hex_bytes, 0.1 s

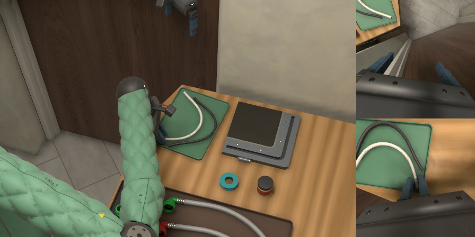R -88 1388 977, 33 94 -3, -10 0 -100, 16. L -30 1237 1302, 0 100 0, -63 0 78, 110. Camera 1411, -2 80 60, 100 3 0

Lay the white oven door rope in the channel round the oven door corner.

7F6802809800800800DAB800800800800800800000
